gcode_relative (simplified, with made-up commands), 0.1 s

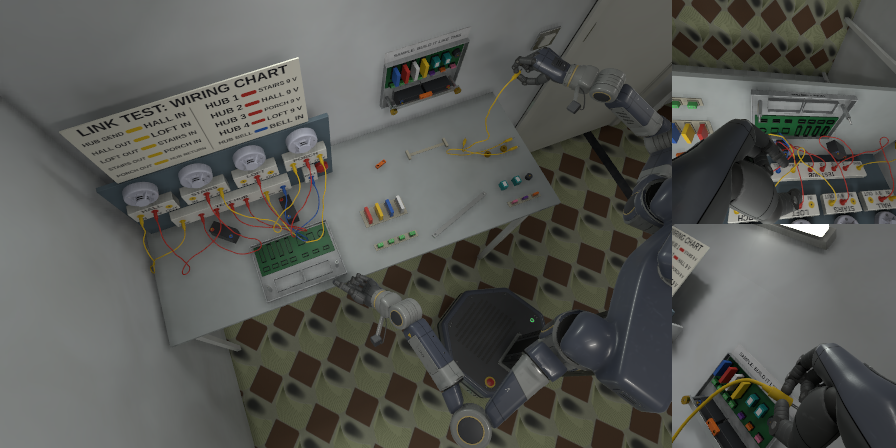R 581 -349 481, 67 9 -73, 73 9 68, 0, tips 19 35 106, 19 56 108, 7 45 63, -10 43 56, -22 42 51. L 614 411 241, 97 23 0, -6 25 97, 16, tips 15 -25 125, 15 -69 126, 7 -44 74, -10 -40 66, -21 -39 59. Base. Camera 411 607 1474, 25 -25 -93, -76 -65 -3

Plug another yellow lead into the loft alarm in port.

T1 G91 G1 X-1.5 Y1.3 Z9.5 A0.2 B-0.4 C0.2 S0.0
T2 G91 G1 X0.0 Y0.0 Z0.0 A0.0 B0.0 C0.0 S16.3
